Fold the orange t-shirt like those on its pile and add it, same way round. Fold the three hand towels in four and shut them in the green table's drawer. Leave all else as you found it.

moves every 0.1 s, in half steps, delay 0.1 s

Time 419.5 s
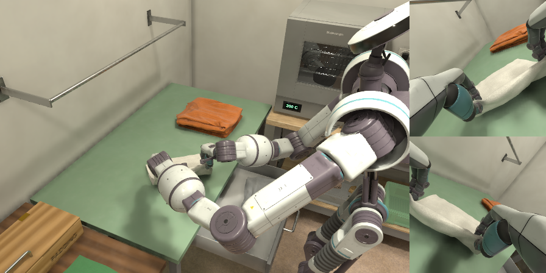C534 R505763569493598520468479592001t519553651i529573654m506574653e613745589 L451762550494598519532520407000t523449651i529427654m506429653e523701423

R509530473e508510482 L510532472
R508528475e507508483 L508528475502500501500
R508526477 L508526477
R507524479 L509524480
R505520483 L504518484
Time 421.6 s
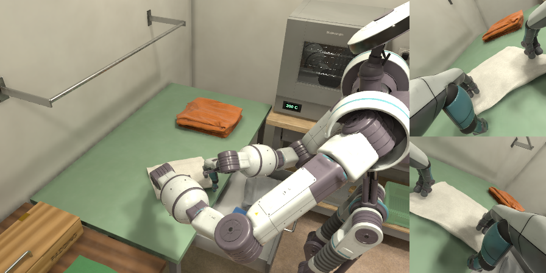C534 R510773554498600507468492594071t522512653i530603655m506603654e617750578 L456773536498600508533508406071t521488653i530396654m506396655e526701415

R506494481 L507494479
R506488481 L508488482
R504476484e503508462 L506476485
R504466491501498498500e510512446 L503466488
R499466502501492498500e506506470 L501464492500496500500
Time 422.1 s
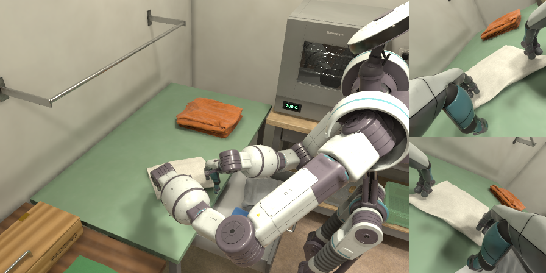C534 R512770549498600503468497595071t522512653i530603655m506603654e618751573 L458770530499600504533504406071t521488653i530396654m506396655e527698410

R491466516502486501500 L502466494500490500500
R487472525502482501500 L504472495498486499500
R486476527500480500500 L505476498498484499500
R484480528500478500500 L505480498500484500500
R481486529500476500500 L508486497500482500500
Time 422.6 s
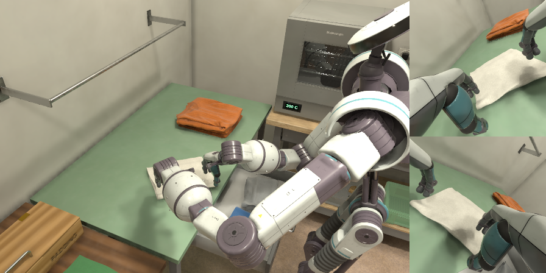C534 R510762552499600503456496590071t522512653i530603655m506603654e618751574 L459762528499600503541503409071t521488653i530396654m506396655e527695406

R479490530500474500500 L510492498500480500500e505496489
R474490535499472502500 L509494499500478500500
R471492538497470501500 L512492503500478500500
R471494538498468499500e501484559 L515496506498476499500
R467494538500466500500 L514494508498474499500
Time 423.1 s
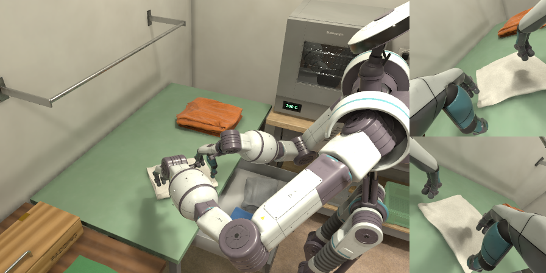C534 R503759561498600503435497576071t522512653i530603655m506603654e618748586 L461759528498600503558503418071t521488653i530396654m506396655e529695404

R464494539499464502500 L515494511499474502500
R463498536497462501500 L517496512499474502500
R461496536497462501500 L518498514498474499500
R462496534497462501500 L517496516498472499500
R463500532499462502500 L518500519498472499500
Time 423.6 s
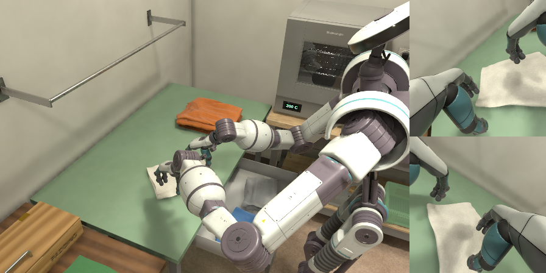C534 R494758570498600502414498551071t522512653i530603655m506603654e617742600 L465758531498600502576503435071t521488653i530396654m506396655e530700406

R463502530499462502500 L518500519499472502500
R462500527497464501500 L517500520499472502500
R463502526497464501500e488468545 L517502520498474499500
R464504524497464501500 L516506524498474499500
R466506523498466499500 L514506523497474501500
